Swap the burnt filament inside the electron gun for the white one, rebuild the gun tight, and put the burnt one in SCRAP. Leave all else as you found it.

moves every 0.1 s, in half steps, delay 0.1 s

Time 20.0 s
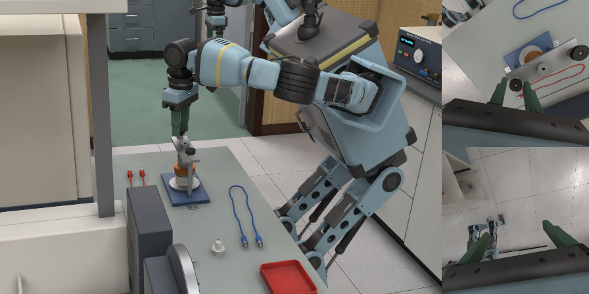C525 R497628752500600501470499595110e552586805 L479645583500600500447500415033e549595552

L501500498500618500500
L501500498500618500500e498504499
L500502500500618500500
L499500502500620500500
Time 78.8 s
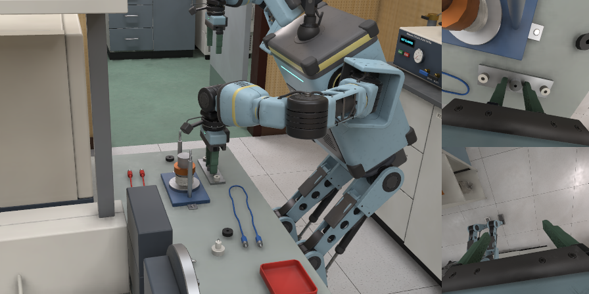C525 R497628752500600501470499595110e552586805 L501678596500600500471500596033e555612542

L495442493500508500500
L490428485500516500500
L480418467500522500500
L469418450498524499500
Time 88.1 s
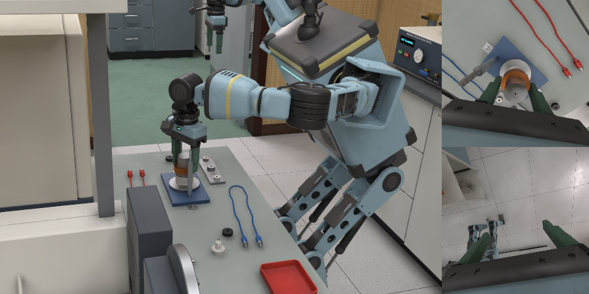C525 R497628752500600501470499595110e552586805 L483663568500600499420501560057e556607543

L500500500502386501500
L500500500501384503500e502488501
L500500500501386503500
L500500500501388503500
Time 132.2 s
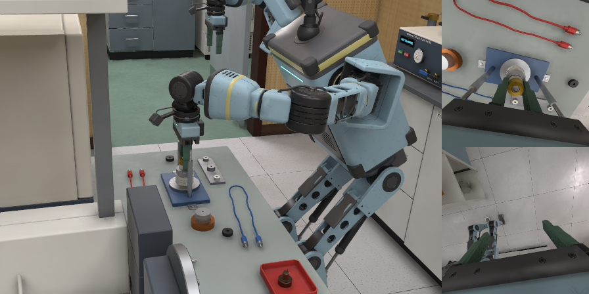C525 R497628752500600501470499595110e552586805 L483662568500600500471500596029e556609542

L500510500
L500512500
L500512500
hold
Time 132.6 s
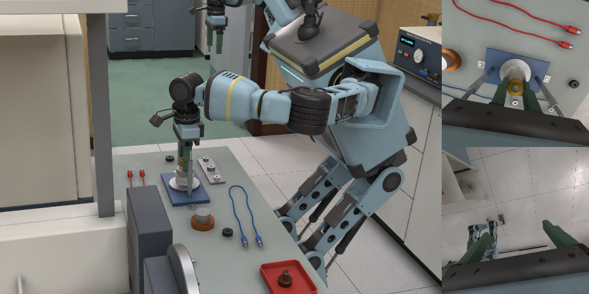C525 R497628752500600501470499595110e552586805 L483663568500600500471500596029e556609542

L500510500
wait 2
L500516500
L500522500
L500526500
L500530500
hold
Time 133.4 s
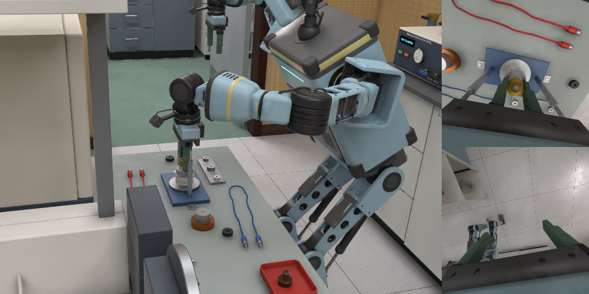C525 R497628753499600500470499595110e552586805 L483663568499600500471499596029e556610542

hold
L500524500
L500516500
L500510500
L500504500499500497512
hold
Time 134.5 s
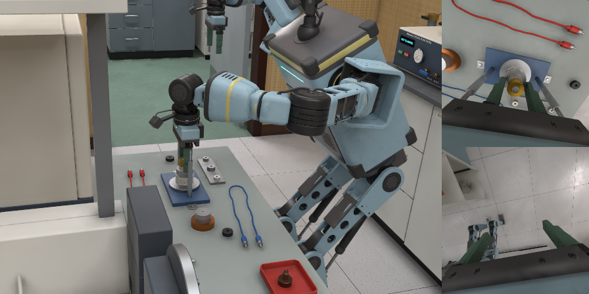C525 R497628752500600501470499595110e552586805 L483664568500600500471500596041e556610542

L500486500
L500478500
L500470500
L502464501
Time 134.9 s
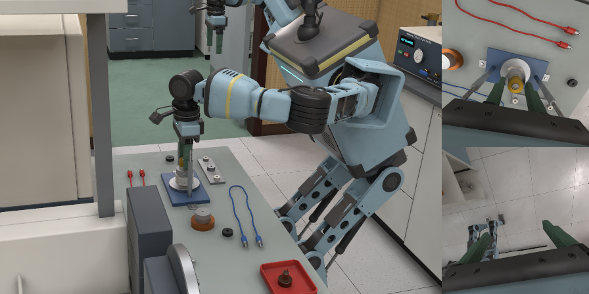C525 R497628752500600501470499595110e552586805 L483660568500600500471500596041e556609543

L500466500
L500474500
L500488500
hold
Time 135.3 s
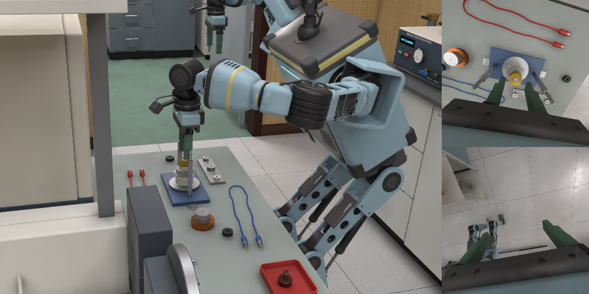C525 R497628752500600501470499595110e552586805 L483654569500600500471500596041e556606543

hold
L501482498500498500500
L502462497500496500514
L503438490500492500500
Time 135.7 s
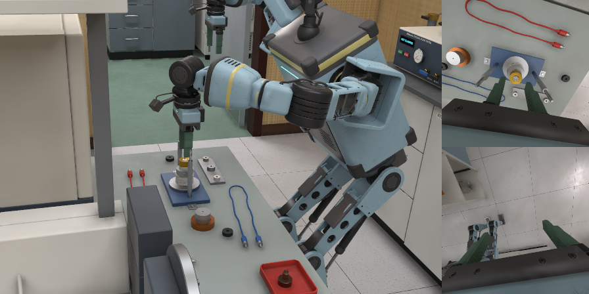C525 R497628752500600501470499595110e552586805 L483651568500600500470500595041e556605543

L508424479500488500500e507464504
L514428460500488500500e517462498
L522448439500488500500
L528478417500486500500
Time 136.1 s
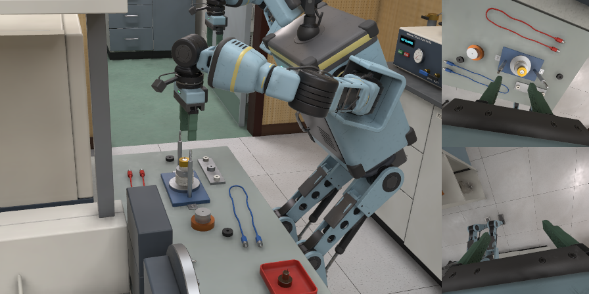C525 R497628752500600500470499595110e552586805 L486636562500600500462500593055e558598544

L530508404500486500500
L530540404500486500500
L530560409500486500500
L527576418500484500500
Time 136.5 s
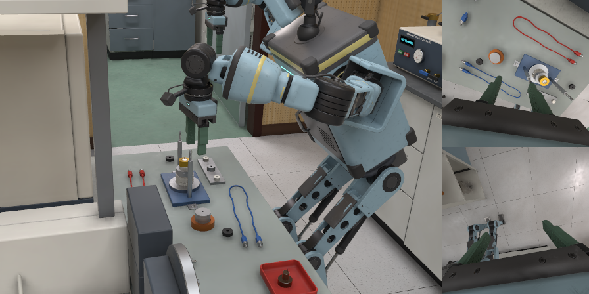C525 R497628752500600500470499595110e552586805 L492640542500600500453500588055e566601538

L522586427500484500500
L516588445498486499500
L512584460498488499500e518528490
L508566479500492500500e508518493
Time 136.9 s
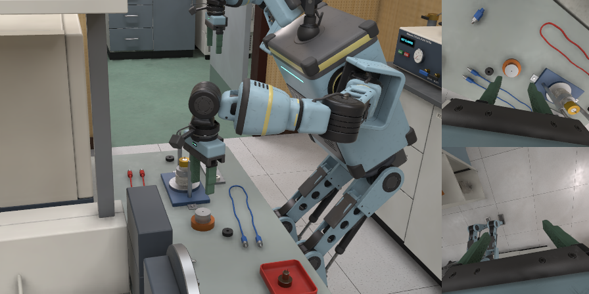C525 R497628752500600501470499595110e552586805 L496658528500600500443500582055e572609533

L503548490500494500500
L501526498
hold
hold
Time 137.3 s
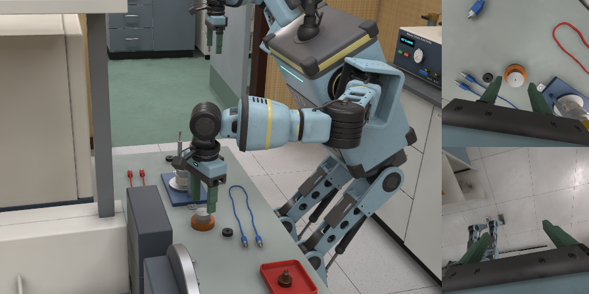C525 R497628752500600501470499595110e552586805 L497667526501600500440500580055e574612532

hold
L500500500
L500510500500498500494
L500528500
L500540500
L500542500
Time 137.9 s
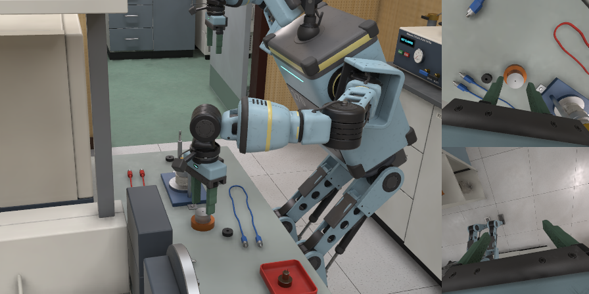C525 R497628752500600501470499595110e552586805 L497670526500600500440500580049e574613532

L500530500
L502514501
hold
L499500502
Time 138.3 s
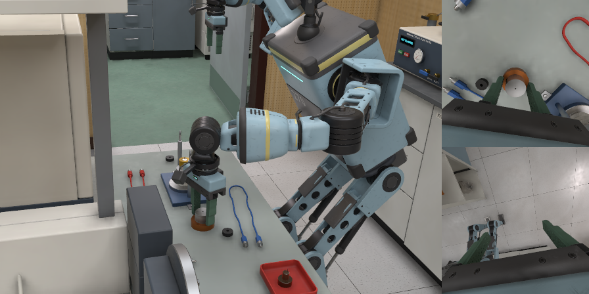C525 R497628752500600501470499595110e552586805 L497676526501600500440500580049e574616532

L497500501499500502478
hold
hold
hold
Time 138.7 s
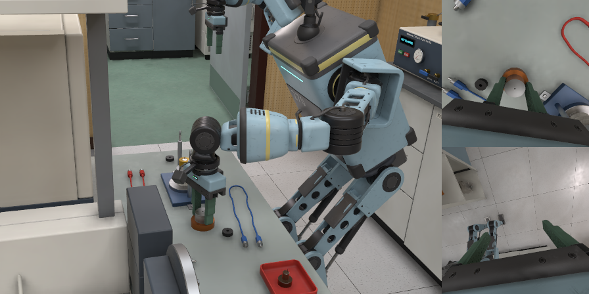C525 R497628752500600501470499595110e552586805 L497676526500600499440500580037e574616532

hold
hold
L502480501
L502460501500502500500
L499436502500506500500
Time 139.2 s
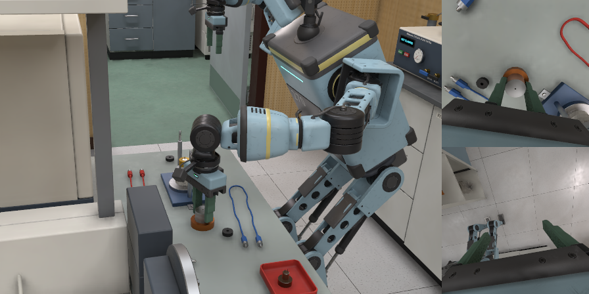C525 R497628752500600501470499595110e552586805 L497673526500600499440500580037e574615532

L498416508501508498500
L492394521500512500500
L489384535500514500500e485448514
L485386554500516500500
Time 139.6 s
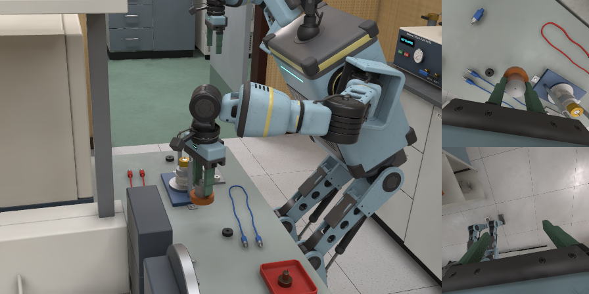C525 R497628752500600501470499595110e552586805 L496654529500600500446500584037e573610533

L477396570500516500500
L472416588500516500500
L465434600500516500500
L464466606500516500500
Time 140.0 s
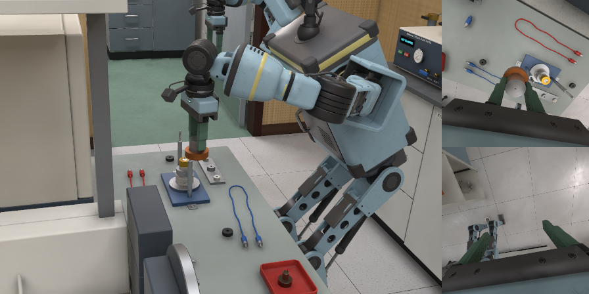C525 R497628752500600501470499595110e552586805 L491634545500600500456500590037e567599538

L466500603500514500500
L472540583500514500500e467506520
L479566560502514501500
L487572534502510501500
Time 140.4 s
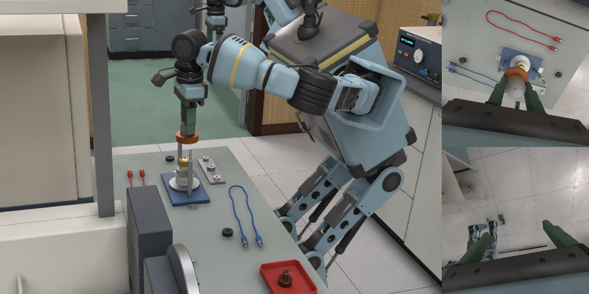C525 R497628752500600501470499595110e552586805 L484637565500600499467501594037e557597544

L495562513500506500500
L498542503
L500522500500502500500
hold
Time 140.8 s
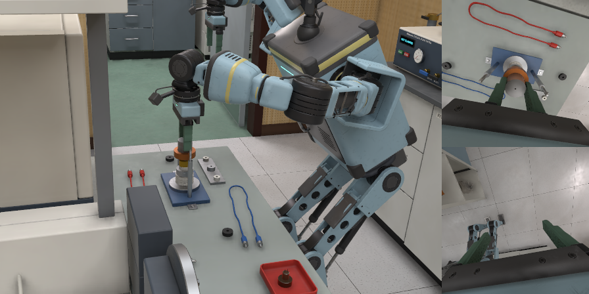C525 R497628752500600501470499595110e552586805 L483649569500600500470500596037e555603544

hold
L500498500
hold
L500500500
L500502500
L498506499
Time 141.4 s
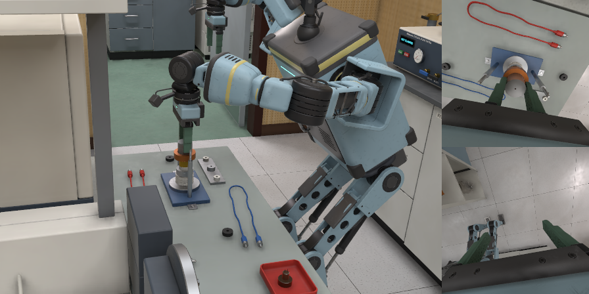C525 R497628752500600501470499595110e552586805 L483650568500600500471500596037e555604544

L499508497
L500510500
L500510500
L500510500
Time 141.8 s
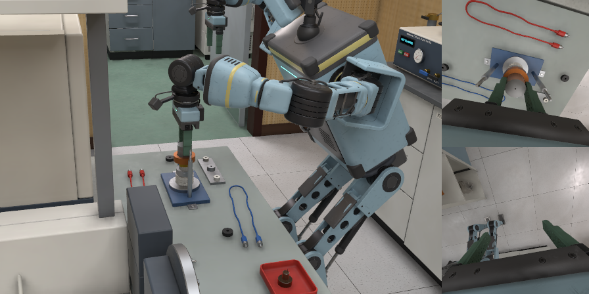C525 R497628752500600501470499595110e552586805 L483652568500600500471500596037e555605544

L500510500
L500510500
L500510500
L500508500
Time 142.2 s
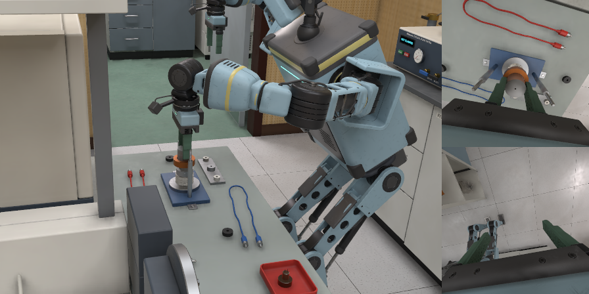C525 R497628752500600501470499595110e552586805 L483654568500600500471500596037e555606543

L502510501
L502510501
L500510500
L500508500
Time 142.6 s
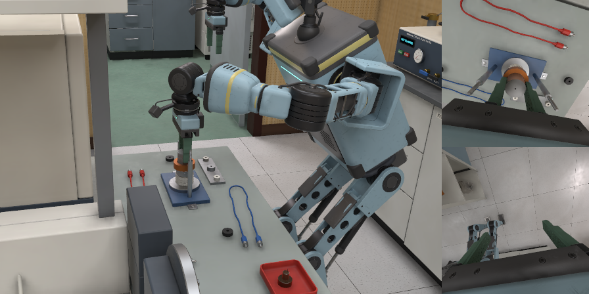C525 R497628752500600501470499595110e552586805 L483657568500600500471500596037e555607543

L500510500
L500510500
L500498500
L500492500
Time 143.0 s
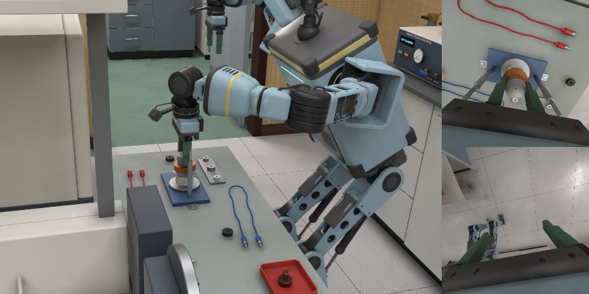C525 R497628752500600501470499595110e552586805 L483659568500600500471500596037e555608543

hold
hold
hold
hold
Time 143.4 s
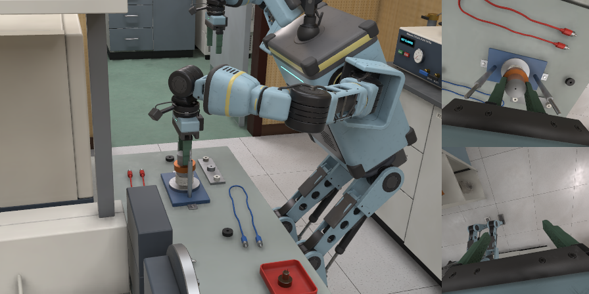C525 R497628752500600501470499595110e552586805 L483658568500600500471500596037e555608543

hold
L501500498
L501504498
L500508500
L500510500
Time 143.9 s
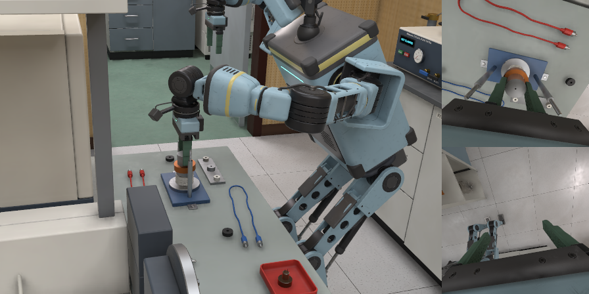C525 R497628752500600501470499595110e552586805 L483659568500600500471500596037e556608543

L500508500
hold
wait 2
L500502500500500500529
L500500500500492500500
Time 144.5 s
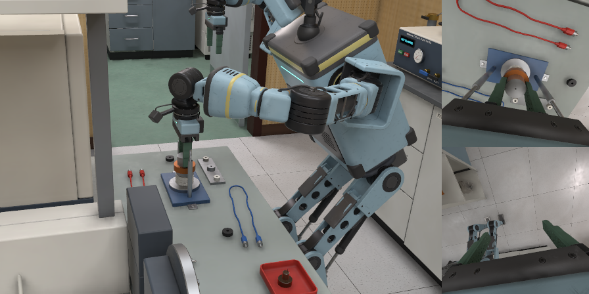C525 R497628752500600501470499595110e552586805 L483660568500600500471500596037e556609543

L500500500500456500500
L500502500502416501500
L500502500502396501500
L500502500501392498500e497494501
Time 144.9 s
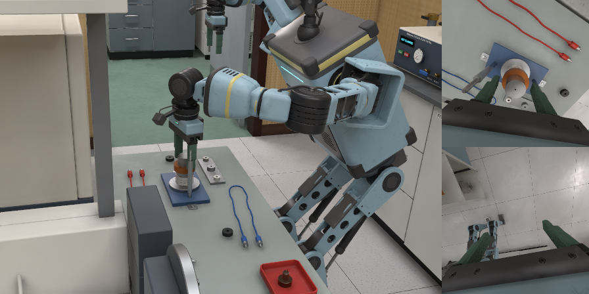C525 R497628752500600501470499595110e552586805 L483660568500600500442500582066e556609543

L500502500501392498500
L500502500500392500500
L502504501500394500500
Re500502500 L500502500500394500500e503492499
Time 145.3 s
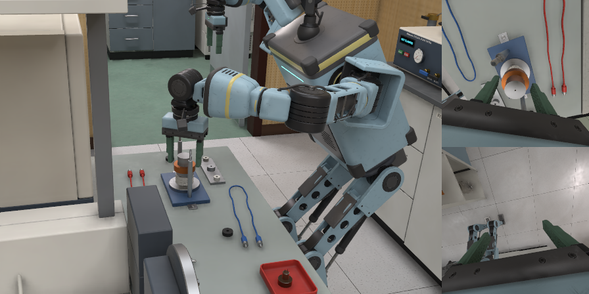C525 R497628752500600501470499595110e552586805 L483661568500600500401500515066e555608543

L500502500500394500500
L500502500500392500500
L500504500501392503500
L500504500501392503500e503492499
